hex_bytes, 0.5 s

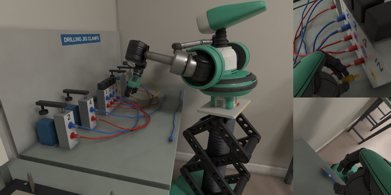R 267 303 1330, -26 96 6, 97 26 1, 25, tips 15 27 124, 23 66 125, 6 67 125, -10 40 66, -21 39 59. L -128 385 1090, -29 92 26, 19 -21 96, 9, tips 15 -35 124, 25 -59 126, 7 -58 125, -10 -42 56, -22 -42 51. Base. Camera 1310, 0 35 94, 100 0 0

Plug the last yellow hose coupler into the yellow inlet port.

800800800800800800BE180080080080080080080080080080080080080080080092688D86D8007FA80BFFF800800800800800800800800800800800800800800800800800800
